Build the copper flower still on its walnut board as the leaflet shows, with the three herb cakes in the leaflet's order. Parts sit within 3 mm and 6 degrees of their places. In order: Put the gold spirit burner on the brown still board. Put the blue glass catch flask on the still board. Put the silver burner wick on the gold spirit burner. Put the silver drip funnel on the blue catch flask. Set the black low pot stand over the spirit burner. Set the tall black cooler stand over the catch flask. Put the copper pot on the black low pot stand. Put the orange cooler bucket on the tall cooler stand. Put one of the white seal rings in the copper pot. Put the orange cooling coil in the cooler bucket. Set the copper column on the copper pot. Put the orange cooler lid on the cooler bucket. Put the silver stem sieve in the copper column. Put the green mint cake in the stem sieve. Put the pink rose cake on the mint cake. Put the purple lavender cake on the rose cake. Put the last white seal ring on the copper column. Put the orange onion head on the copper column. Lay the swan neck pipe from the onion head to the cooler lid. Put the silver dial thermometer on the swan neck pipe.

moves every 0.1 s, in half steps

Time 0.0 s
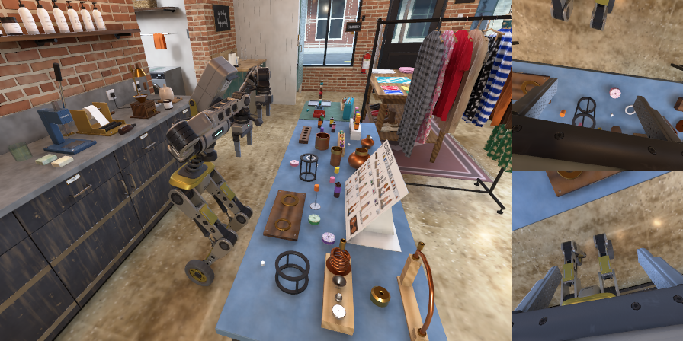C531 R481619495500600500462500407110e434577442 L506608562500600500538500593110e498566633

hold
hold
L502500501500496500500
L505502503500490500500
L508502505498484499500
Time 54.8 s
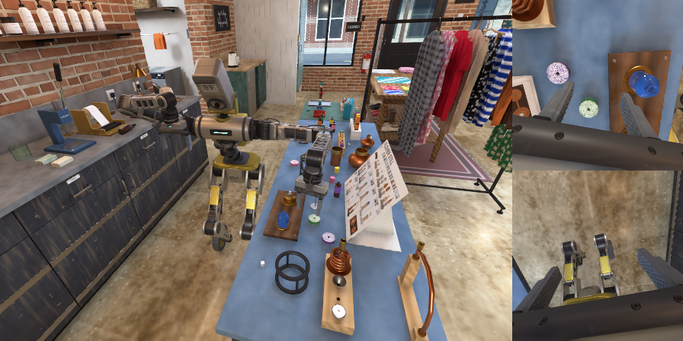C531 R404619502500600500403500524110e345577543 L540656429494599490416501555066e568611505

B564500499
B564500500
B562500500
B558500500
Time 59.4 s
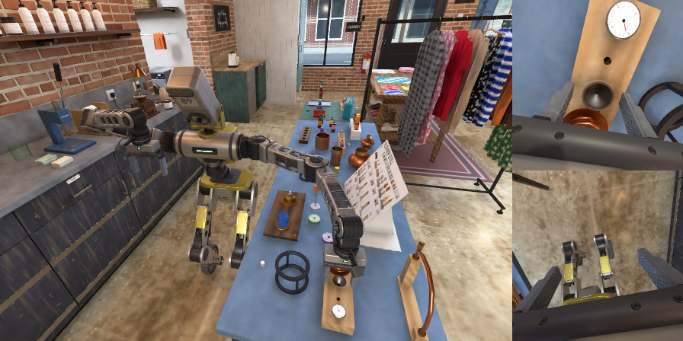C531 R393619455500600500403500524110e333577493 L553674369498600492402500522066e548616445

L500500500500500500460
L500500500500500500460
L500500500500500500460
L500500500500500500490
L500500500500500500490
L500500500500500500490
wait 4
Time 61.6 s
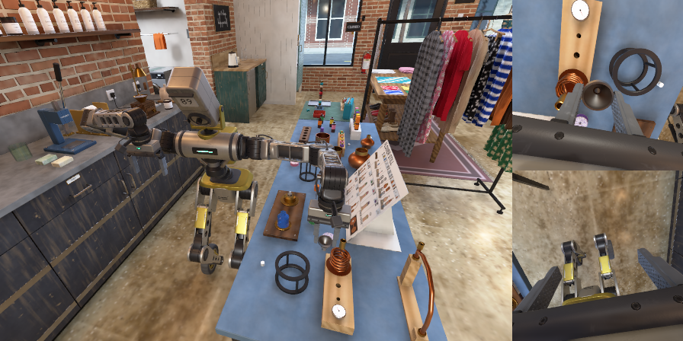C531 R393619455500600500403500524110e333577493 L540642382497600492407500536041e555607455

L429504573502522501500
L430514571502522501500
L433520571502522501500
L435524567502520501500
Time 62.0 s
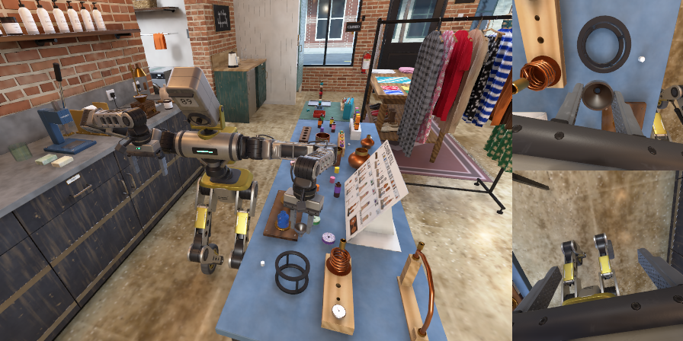C531 R393619455500600500403500524110e333577493 L525643398496600492414501551041e560610463

L444526557502516501500
L455522544502514501500
L468516532502510501500
L480510520502506501500
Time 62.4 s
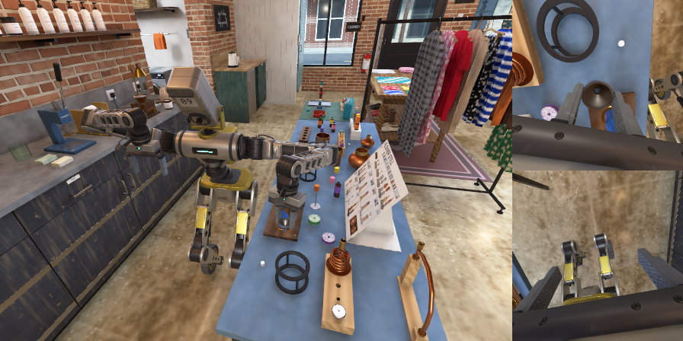C531 R393619455500600500403500524110e333577493 L515648408496600493420501560041e562612466

L491506511
hold
hold
hold
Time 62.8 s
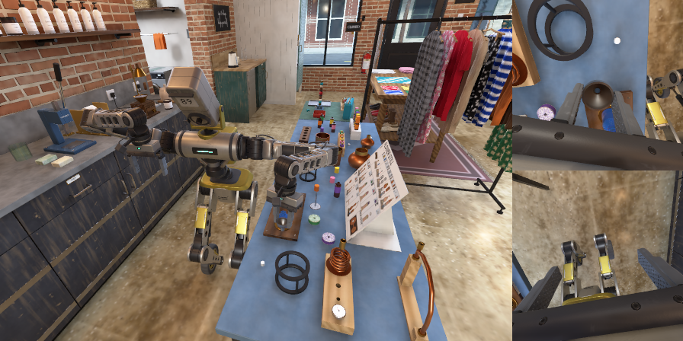C531 R393619455500600500403500524110e333577493 L514649410495600494420500560041e562613466

B496500500
B484500500
B469500499
B456500498
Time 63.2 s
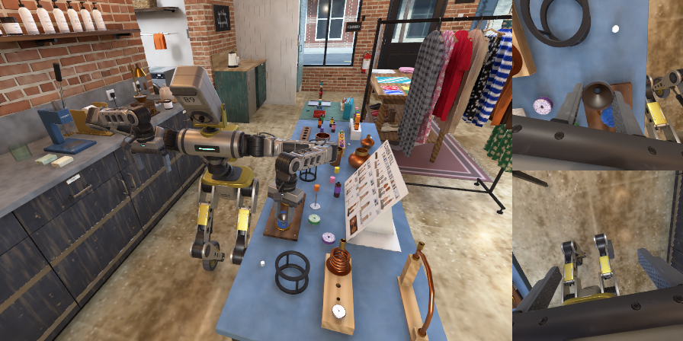C531 R395619464500600500403500524110e334577500 L516649418495600494421500561041e564613472

B448500498
B445500499
B448500499
B457500499
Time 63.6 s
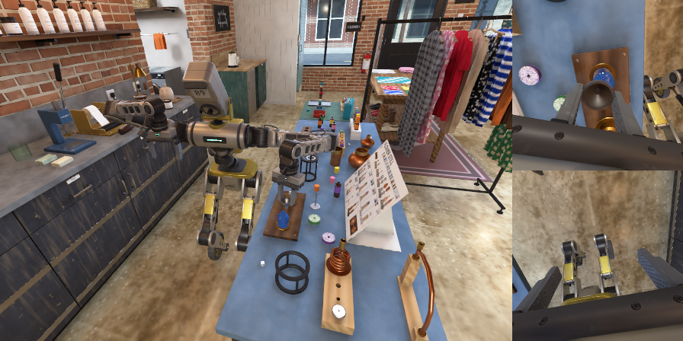C531 R400619487500600500403500524110e340577523 L521649441495600494421500561041e569613494

B470500499
B486500499
hold
hold
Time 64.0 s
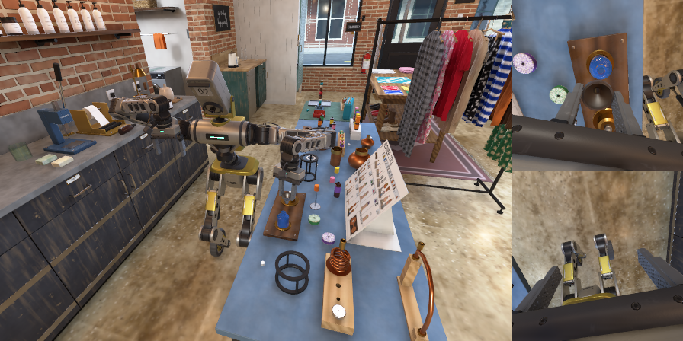C531 R401619493500600500403500525110e342577531 L522649446495600494421500561041e571613502

hold
hold
hold
hold
L492504495
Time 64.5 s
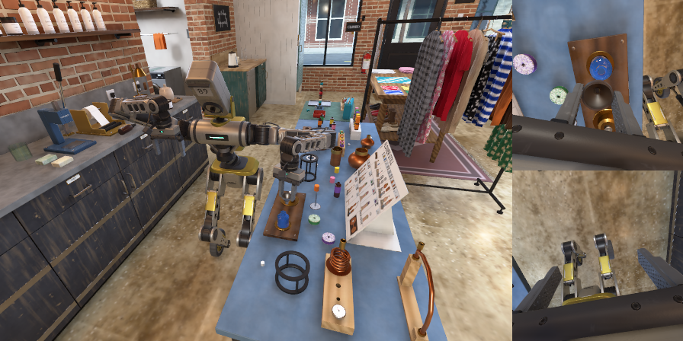C531 R401619492500600500403500525110e342577531 L522649446495600494421500561041e571613502

L483510489
L483524489
L489536491
L493534496
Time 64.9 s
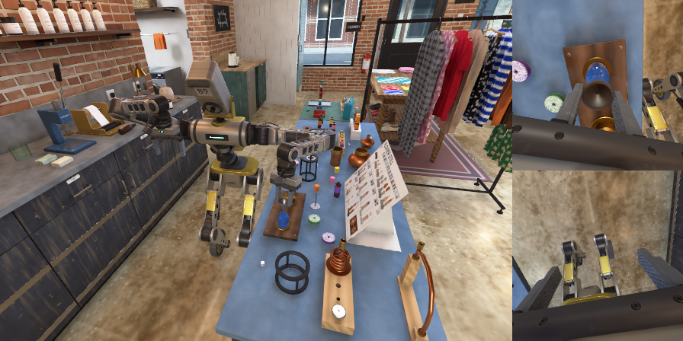C531 R401619492500600500403500525110e342577531 L519655444495600494421500561041e570613499

L498526499
L500520500
L500518500
L500518500
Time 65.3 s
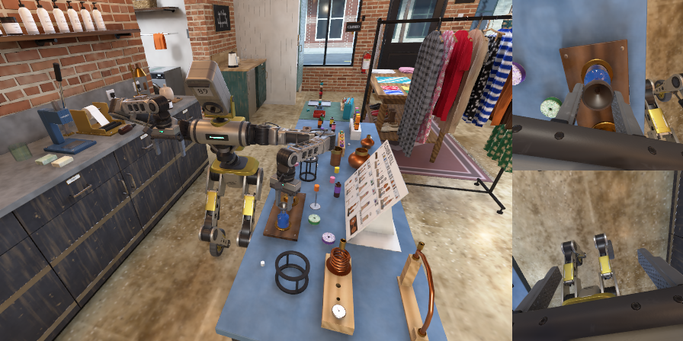C531 R401619492500600500403500525110e342577531 L519659444495600494421500561041e570614500

L500516500
L500514500
L500512500
L500508500
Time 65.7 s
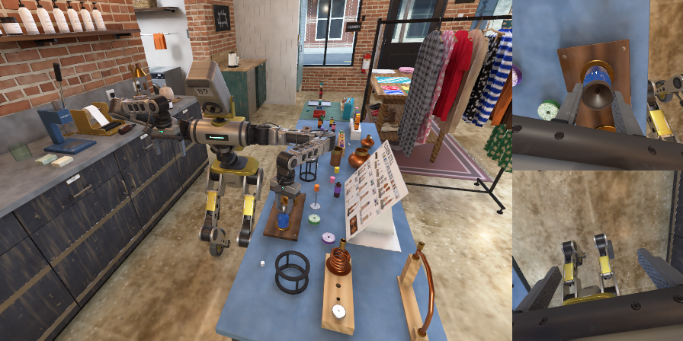C531 R401619492500600500403500525110e342577531 L518662444495600494421500561041e570614500

hold
hold
L500500500500500500517
L500498500
hold
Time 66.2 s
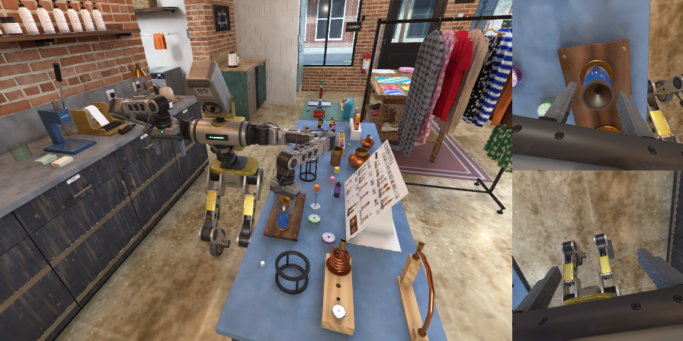C531 R401619492500600500403500525110e342577531 L519662444495600494421500561058e570614500

hold
hold
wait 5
L499500497
hold
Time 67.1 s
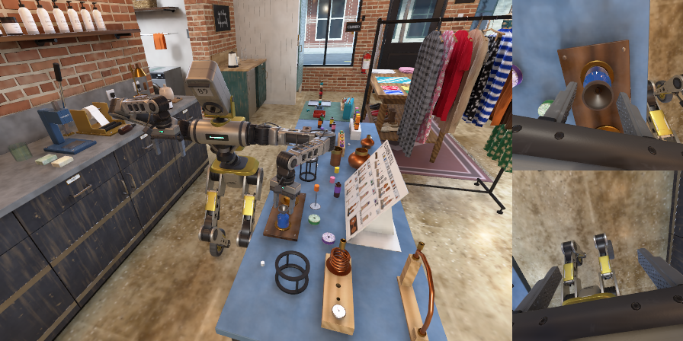C531 R401619492500600500403500525110e342577531 L518662444495600494421500561058e570614500

hold
hold
L500486500
L499472497
L500462478499506502500
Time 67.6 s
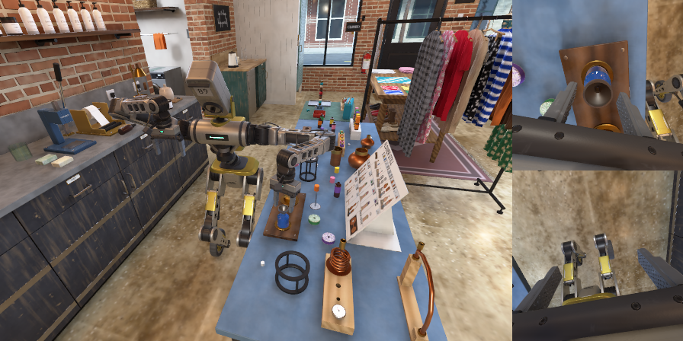C531 R401619492500600500403500525110e342577531 L518659443495600494421500561058e570614499

L500458455499516502500
L499464428496522502500
L497470410495526504477
L495478401498528503500e453476444
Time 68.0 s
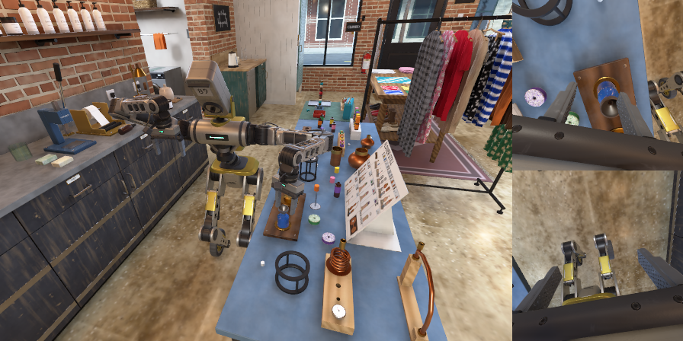C531 R401619492500600500403500525110e342577531 L518651429492599493431500573054e564610490

L492486397496528502500
L491494396496524502500
L489504403496522502500
L487512418496516502500
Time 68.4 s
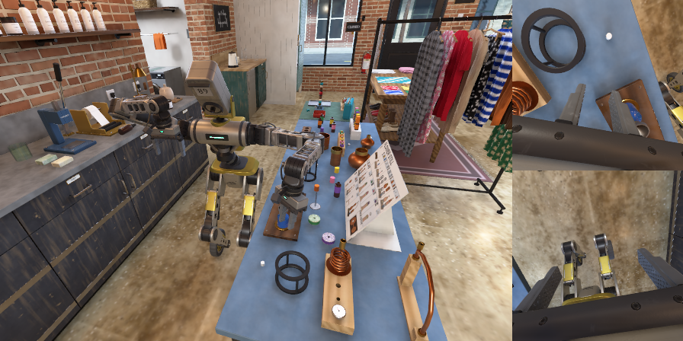C531 R401619492500600500403500525110e342577531 L516649407488599493446499584035e549607476

L486518434496510502500
L490518453497506501500
L494514472
L498508489
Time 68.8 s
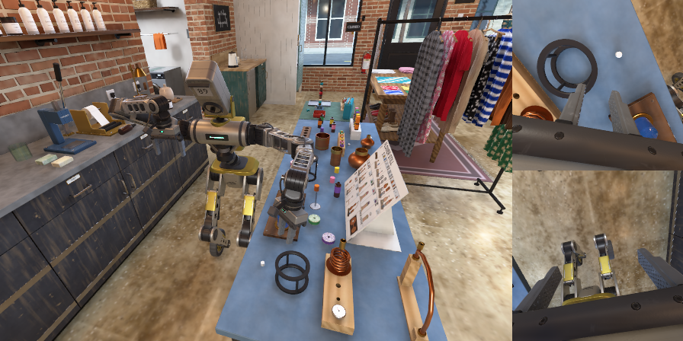C531 R401619492500600500403500525110e342577531 L514652396486599493451499587035e539608469

hold
hold
L501512498
L500522496
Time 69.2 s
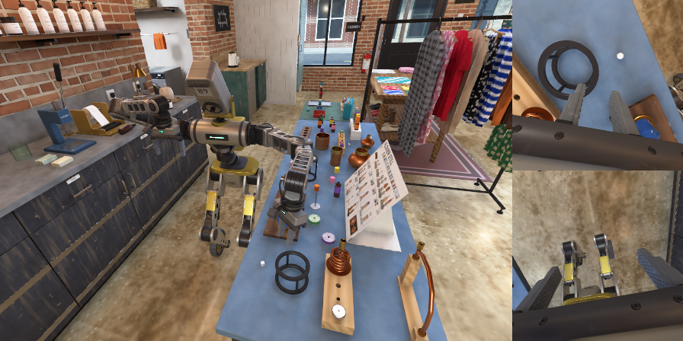C531 R401619492500600500403500525110e342577531 L514654396487599493451500587035e539608469

L500534493
L499542494
L496548495
L496548495
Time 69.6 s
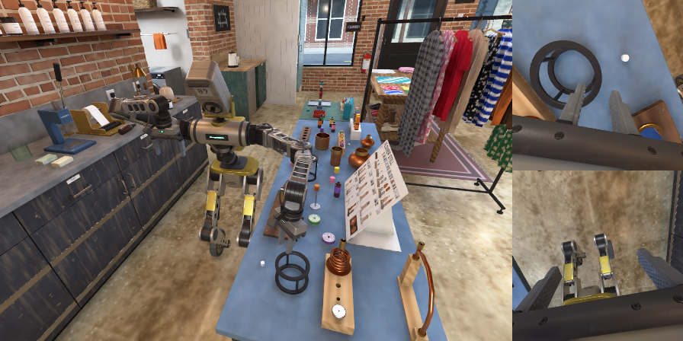C531 R401619492500600500403500525110e342577531 L514662394487599493451500587035e538612468

L496542495
L497534498
L496526500
L498516499
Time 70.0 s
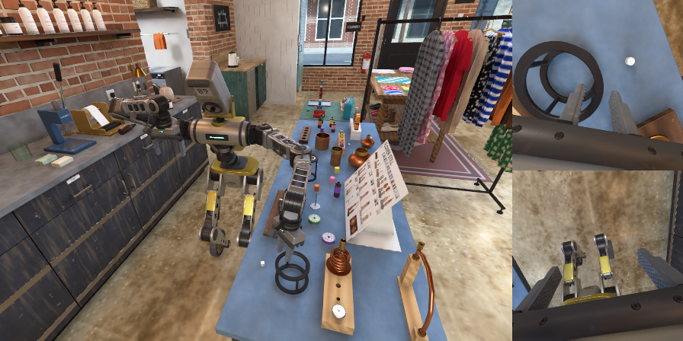C531 R401619492500600500403500525110e342577531 L513670394487599493451500587035e537616468

L498508499
L500502500
hold
L500500500500500500465
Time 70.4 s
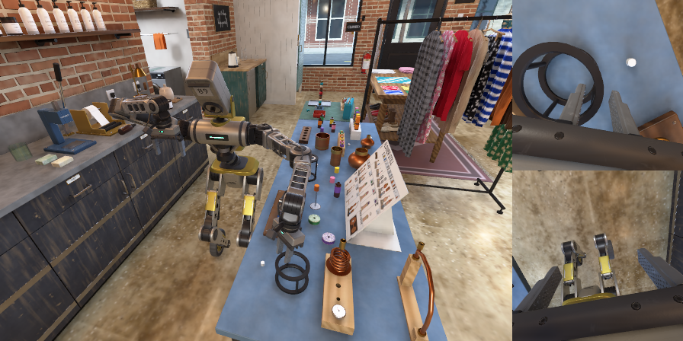C531 R401619492500600500403500525110e342577531 L513671393487599493451500587035e537616468

L500500500
hold
hold
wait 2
L500486500
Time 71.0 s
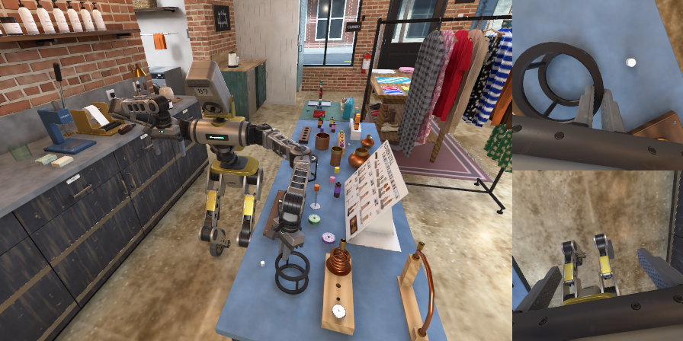C531 R401619492500600500403500525110e342577531 L513671394487599493451500587012e537616468

L500472500
L498452499
L496438500498498499500
L480426501498488499500
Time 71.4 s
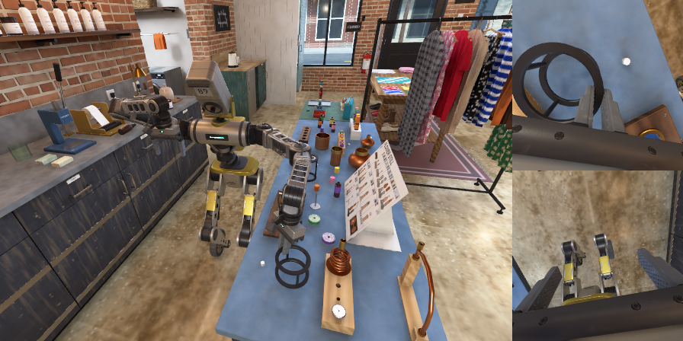C531 R401619492500600500403500525110e342577531 L512662394487599492450500587012e537612468

L463420505500476500500
L455420507500472500500
L458422506498474499500
L463434505498476499500e479462499
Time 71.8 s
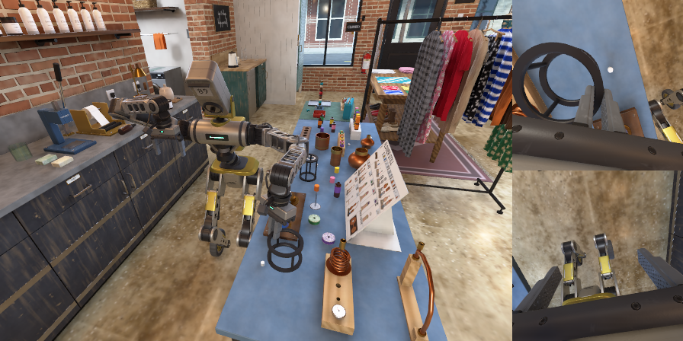C531 R401619492500600500403500525110e342577531 L504645395489599490434500575012e533604467

L471446505500480500500e479468499
L482462502500488500500e484480499
L487476501499494502500e491488499
L493490500500496500500
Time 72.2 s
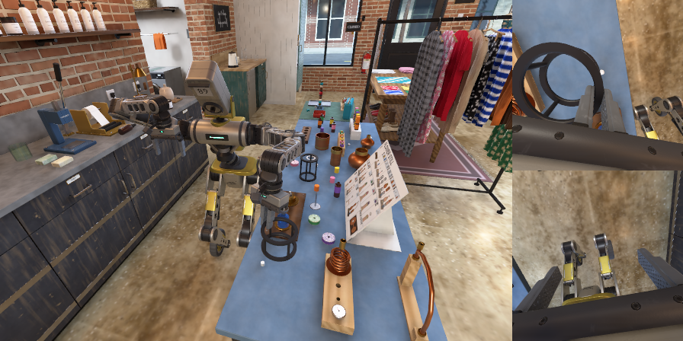C531 R401619492500600500403500525110e342577531 L499636395489599489427500568012e530599467

hold
hold
L502498501
hold
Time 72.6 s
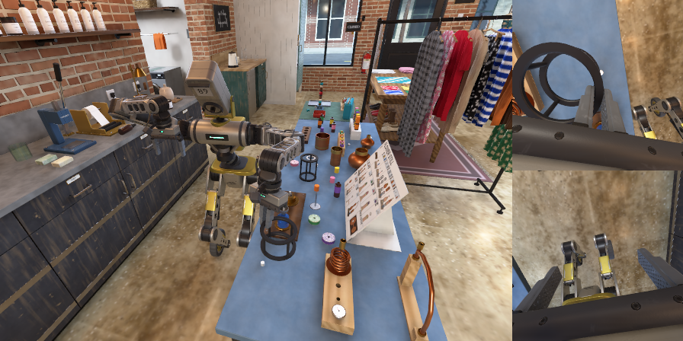C531 R401619492500600500403500525110e342577531 L499636395490599489426500567012e529599467

B496500500
B487500500
B476500500
B466500500
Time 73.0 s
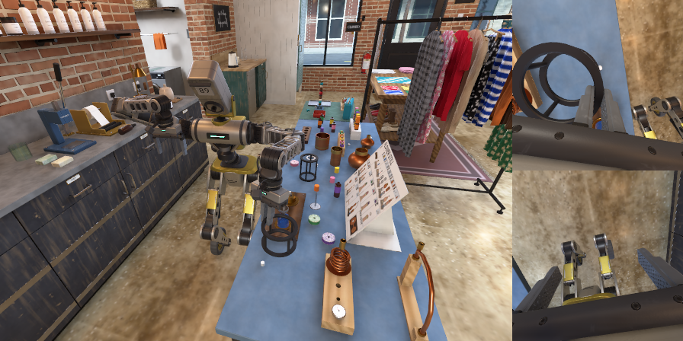C531 R403619497500600500403500525110e343577536 L500636400490599489426500567012e531599472

B458500500
B451500500
B445500500
B440500500
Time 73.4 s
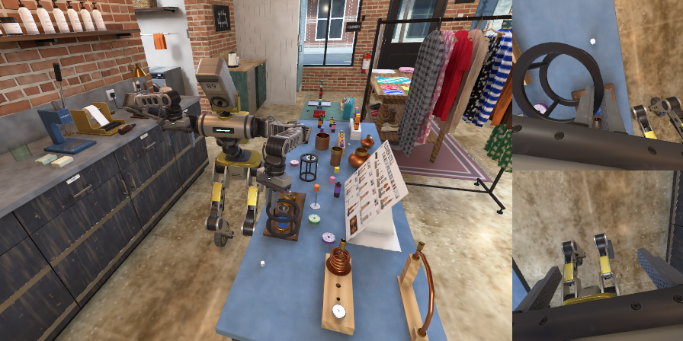C531 R408619518500600500403500525110e348577557 L505636421490599489426500567012e536599493

B436500500
B434500500
B433500500
B434500500
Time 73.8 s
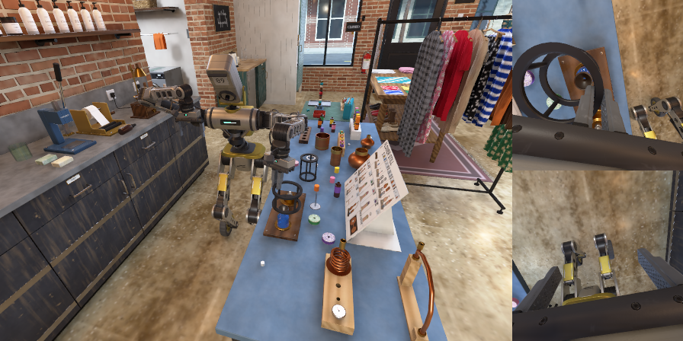C531 R415619546500600500403500525110e356577585 L512636450490599489426500567012e543599521

B437500500
B440500500
B445500500
B451500500
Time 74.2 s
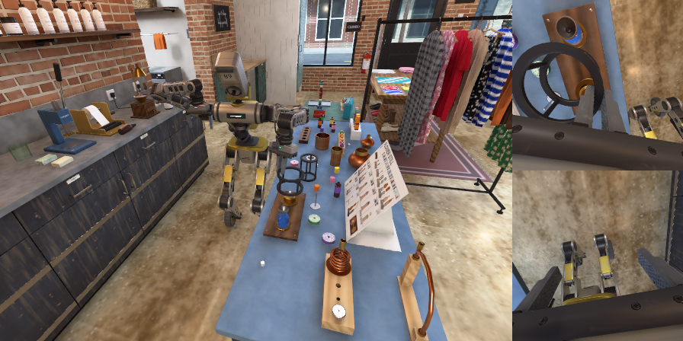C531 R422619573500600500403500525110e362577611 L519636476490599489426500567012e550599547

B459500500
B467500500
B476500500
B486500500
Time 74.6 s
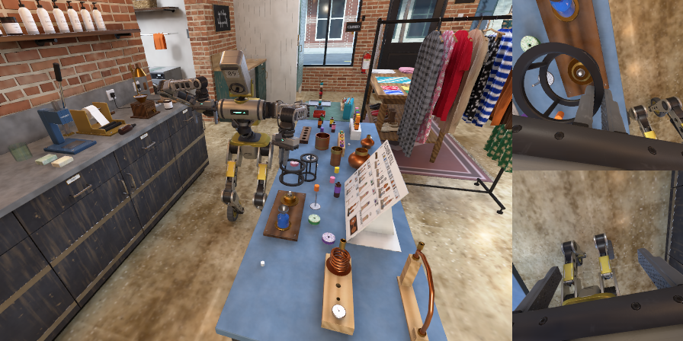C531 R426619588500600500403500525110e366577626 L523636491490599489426500567012e554599562

hold
hold
hold
hold
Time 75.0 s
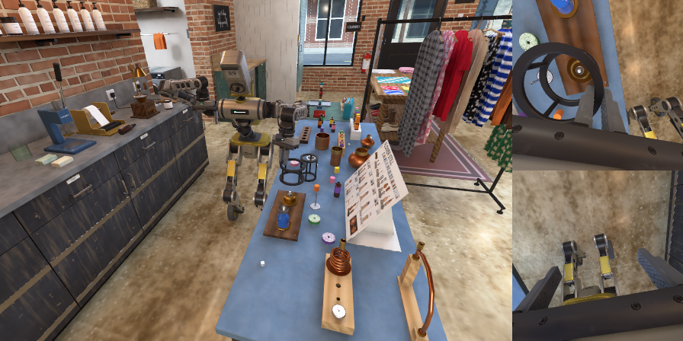C531 R426619588500600500403500525110e366577627 L523636491490599489426500567012e554599563

hold
hold
L498512503
L497528508
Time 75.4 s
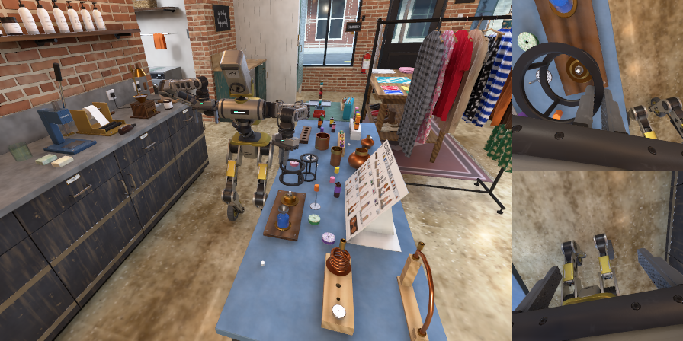C531 R426619589500600500403500525110e366577627 L523638492490599489426500567012e554600563

L496542509
L495548511
L496542509
L500528504
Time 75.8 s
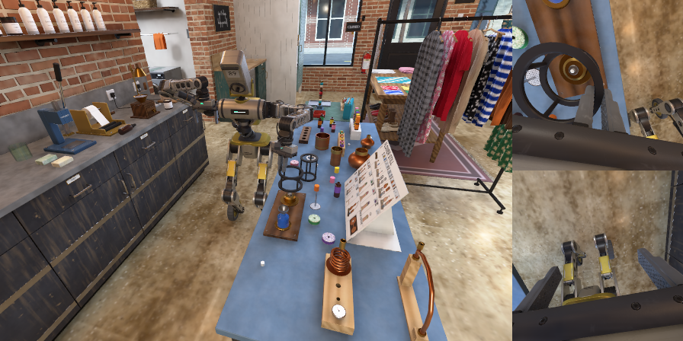C531 R426619589500600500403500525110e366577627 L522647494490599489426500567012e559604564

L499512502
hold
L500498500
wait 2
L500504493
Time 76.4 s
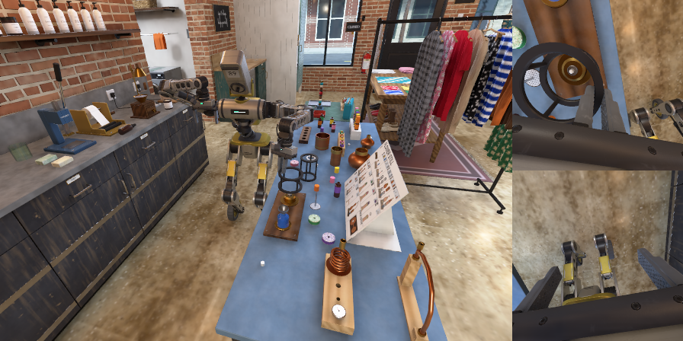C531 R426619589500600500403500525110e366577627 L522649494490599489426500567012e559605564

L499512487
L498526489
L498540496
L500546500
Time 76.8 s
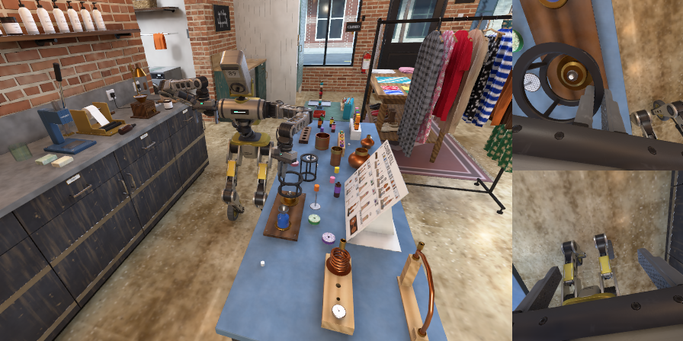C531 R426619589500600500403500525110e366577627 L521654492490599489426500568012e558607563

L502548501
L500540500
L500530500
L500520500
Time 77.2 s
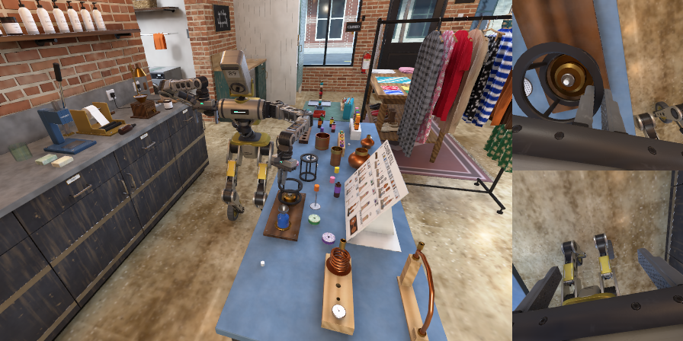C531 R426619589500600500403500525110e366577627 L522664492490599489426500567012e559611563

L500516500
L500512500
L500510500
L500506500
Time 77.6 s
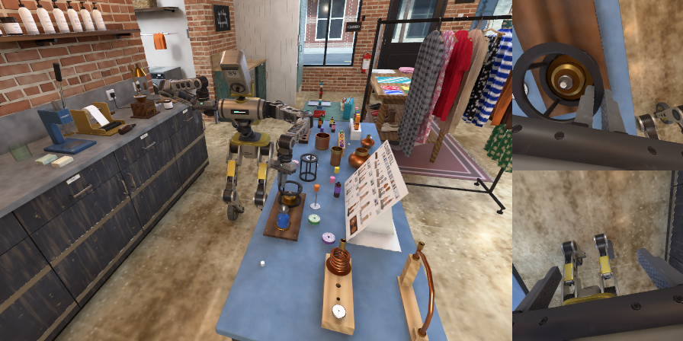C531 R426619589500600500403500525110e366577627 L521667492490599489426500567012e559613563

hold
hold
L501500498500500500515
L501498498
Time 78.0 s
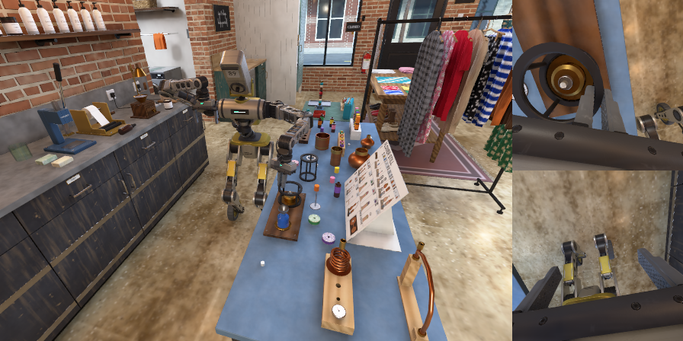C531 R426619589500600500403500525110e366577627 L522667492490599489426500567016e559613563

hold
hold
hold
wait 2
L500486500
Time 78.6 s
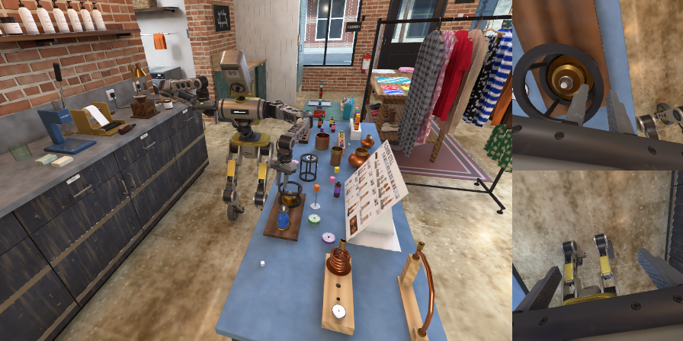C531 R426619589500600500403500525110e366577627 L522667492490599489426500567027e559613563

L501472503500498500500
L510464514499494502500
L525462528500486500500
L541464548500478500500
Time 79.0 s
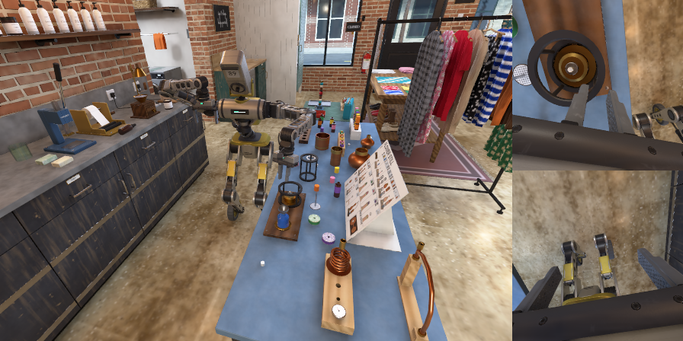C531 R426619589500600500403500525110e366577627 L525659497491599487421500562027e564610565

L551466564500470500540
L559468571502466501540
L560470572502466501540
L562470573503466499540
